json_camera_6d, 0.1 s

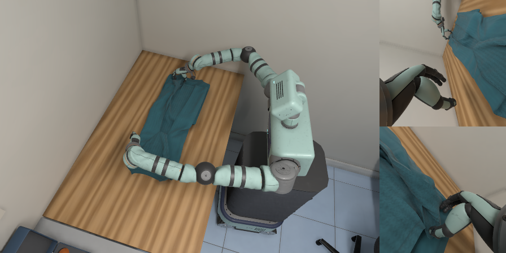R -64 -294 1644, -8 51 85, -95 -29 8, 45, tips 12 8 104, 17 66 105, 3 66 105. L -274 81 1228, -47 25 85, -17 91 -37, 44, tips 13 -11 105, 18 -67 105, 3 -68 106. Base. Camera 2061, 5 -55 -83
{"right": {"position": [-0.064, -0.294, 1.644], "rotation": [-0.290, 0.807, -0.514, -0.954, -0.290, 0.083], "gripper": 0.045, "thumb": [0.012, 0.008, 0.104], "index": [0.017, 0.066, 0.105], "middle": [0.003, 0.066, 0.105]}, "left": {"position": [-0.274, 0.081, 1.228], "rotation": [0.865, 0.317, 0.389, -0.171, 0.915, -0.366], "gripper": 0.044, "thumb": [0.013, -0.011, 0.105], "index": [0.018, -0.067, 0.105], "middle": [0.003, -0.068, 0.106]}, "base": [0.000, 0.000, 0.000]}

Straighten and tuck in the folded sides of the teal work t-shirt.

{"right": {"position": [-0.066, -0.294, 1.646], "rotation": [-0.291, 0.807, -0.513, -0.953, -0.291, 0.083], "gripper": 0.050, "thumb": [0.013, 0.005, 0.104], "index": [0.017, 0.067, 0.105], "middle": [0.003, 0.066, 0.105]}, "left": {"position": [-0.273, 0.081, 1.228], "rotation": [0.865, 0.317, 0.389, -0.171, 0.915, -0.365], "gripper": 0.044, "thumb": [0.013, -0.011, 0.104], "index": [0.018, -0.067, 0.105], "middle": [0.003, -0.068, 0.106]}, "base": [0.000, 0.000, 0.000]}
